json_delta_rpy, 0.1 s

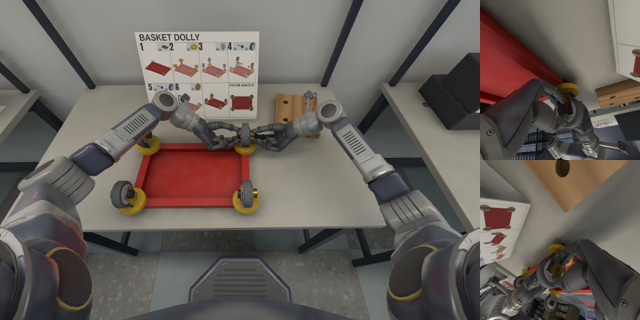R 533 -48 85, -1 100 0, 10 0 -99, 19, tips 14 29 124, 24 63 125, 6 63 125, -10 41 60, -21 40 54. L 533 13 86, 1 -100 0, 24 0 97, 19, tips 16 -29 124, 24 -63 125, 6 -63 124, -10 -43 56, -22 -41 51. Base. Head 0 57. Camera 103 0 599, 54 0 -84, 0 -100 0

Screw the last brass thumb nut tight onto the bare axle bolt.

{"right": {"position": {"x": 0.3, "y": 0.1, "z": 0.4}, "rotation": {"roll": -0.3, "pitch": 10.8, "yaw": -0.1}, "grip": 0.05, "little": {"little_x": -0.1, "little_y": 0.6, "little_z": -1.0}}, "left": {"position": {"x": 0.4, "y": 0.0, "z": 0.3}, "rotation": {"roll": 0.2, "pitch": -8.9, "yaw": 0.2}, "grip": 0.04}}
